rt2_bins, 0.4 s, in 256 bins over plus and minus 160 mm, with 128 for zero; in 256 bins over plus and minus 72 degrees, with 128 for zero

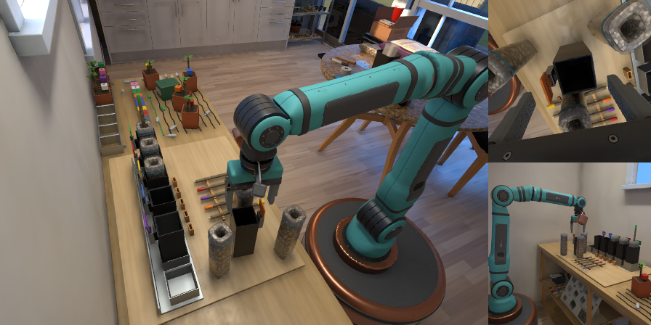R 619 204 982, -1 0 -100, 98 20 -1, 92. Camera 696 626 1490, -9 -74 -67, -100 5 8

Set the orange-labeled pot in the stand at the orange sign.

0 127 128 90 128 128 128 43
